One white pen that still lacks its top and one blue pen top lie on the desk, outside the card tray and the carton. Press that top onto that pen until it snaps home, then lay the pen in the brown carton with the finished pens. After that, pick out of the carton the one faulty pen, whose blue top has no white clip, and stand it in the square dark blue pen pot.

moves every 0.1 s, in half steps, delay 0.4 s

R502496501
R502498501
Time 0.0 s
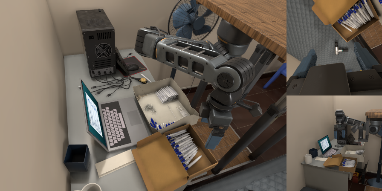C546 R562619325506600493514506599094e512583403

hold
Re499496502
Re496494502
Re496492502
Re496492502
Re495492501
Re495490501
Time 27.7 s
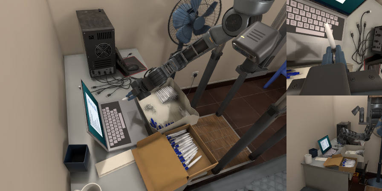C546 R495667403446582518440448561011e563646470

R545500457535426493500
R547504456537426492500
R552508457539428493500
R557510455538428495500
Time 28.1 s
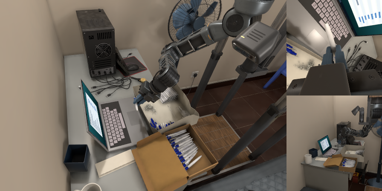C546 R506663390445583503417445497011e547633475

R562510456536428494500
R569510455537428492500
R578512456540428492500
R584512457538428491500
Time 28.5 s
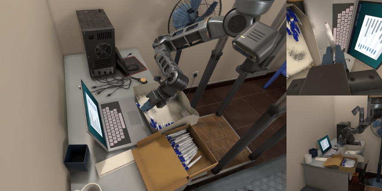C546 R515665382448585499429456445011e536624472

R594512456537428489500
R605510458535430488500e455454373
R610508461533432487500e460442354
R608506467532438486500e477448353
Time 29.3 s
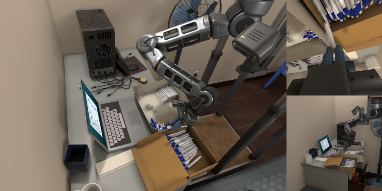C546 R552671363462592498522507403011e514605430

R502498501
hold
R502500501497498501500
R504518498491498504500
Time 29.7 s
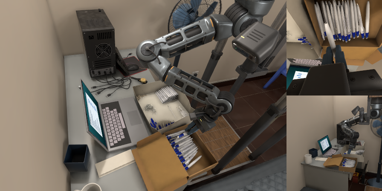C546 R568671359469595502548518414011e515603411

R504538493481498507500
R506556490472496511500
R506566490469494512500
R507568492473496510500
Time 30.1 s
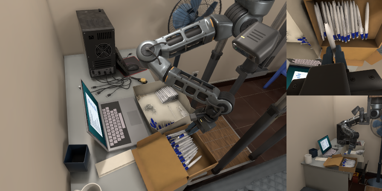C546 R568672359468595500549517414011e515603412

R506564494482498506500
R504552498491498504500
R503540499
R502520501
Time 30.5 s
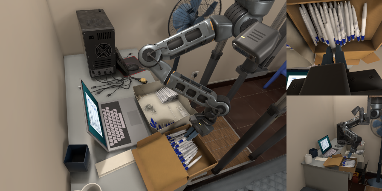C546 R569684357462591484550506414011e517608413

hold
hold
R500496500500500500510
R500496500500500500507
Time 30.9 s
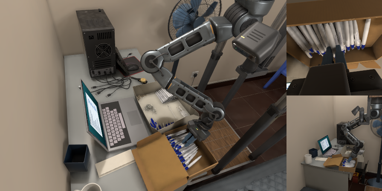C546 R569696356459588476551500414011e520614414

hold
hold
R502498501
hold
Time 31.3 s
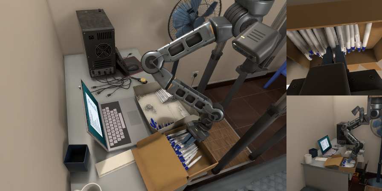C546 R569697356460588476551500414011e520615414

R502494501
R502478501
R507462497
R522462483500496500500
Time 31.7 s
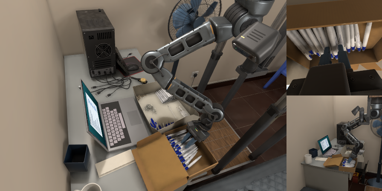C546 R569697356460588476551500414018e520615414

R539472467499492502500
R553484455499490502500
R559494452499488502500
R553504455499488502500
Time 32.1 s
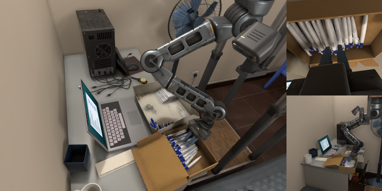C546 R570692356460588476552500414018e519613414

R544514461499490502500
R528522477
R511526493
R502518501
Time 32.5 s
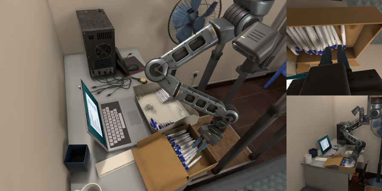C546 R581690346461588472558500419018e524617402

hold
hold
hold
R502496501
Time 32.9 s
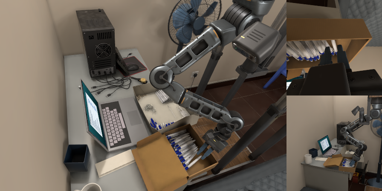C546 R586695342461587471561500421018e530621396

R502498501
R502506501
R501516503
R501520503
R502522501
R502520501
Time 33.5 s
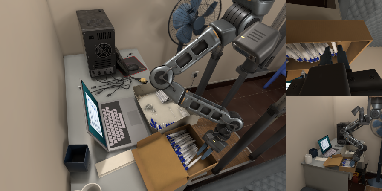C546 R586696342462588471561500421018e530621396

R502516501
R500512500
R502510501
hold
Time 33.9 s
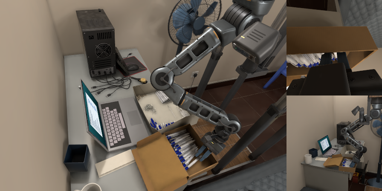C546 R586701342461588471561500421018e531623396

hold
R501502503500500500483
hold
hold
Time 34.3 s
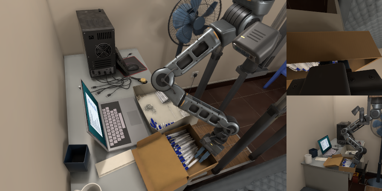C546 R586703342461587470561500421017e532624396

hold
hold
hold
hold
hold
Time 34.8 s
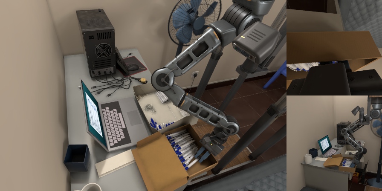C546 R586703342461587470561500421017e532624396

R501484503
R501454503
R496418500498504499500
R487394499497510498500
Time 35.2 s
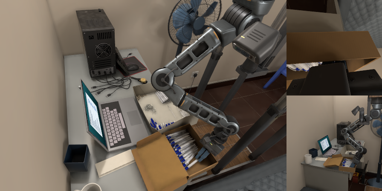C546 R586703342462587470561500421009e532624396

R462398493490528497500
R427418486481550493500
R403442483474566489500
R395458481470572489500
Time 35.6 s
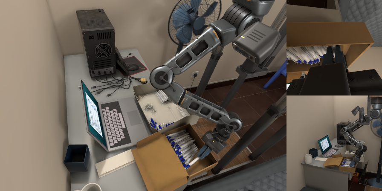C546 R585691342462587470559499420009e528619397

R399468481468572490500
R401474482467570492500
R403478483466570494500
R405480483465568495500
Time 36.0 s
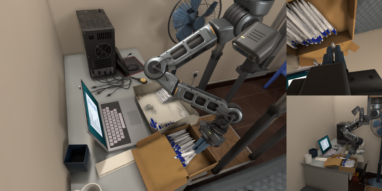C546 R568676338457586474523483404009e524619411

R408482482465568495500
R409484480463568496500
R411484481462568498500
R414482481462568498500
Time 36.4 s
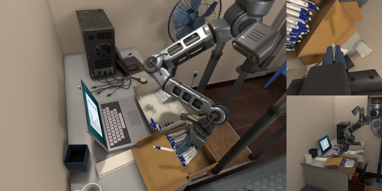C546 R549671334451584478477463410009e525624420

R418480481461566500500
R419480479461566502500
R420478477460566504500
R423476477459566506500
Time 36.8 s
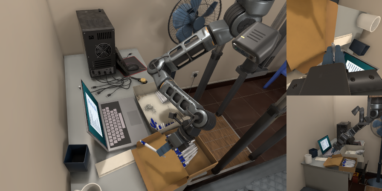C546 R529668330444581483436445446009e532632424

R424472480460566508500
R424470480461566511500e502490450
R421466480459566513500e495482446
R418462481460564516500e493476442
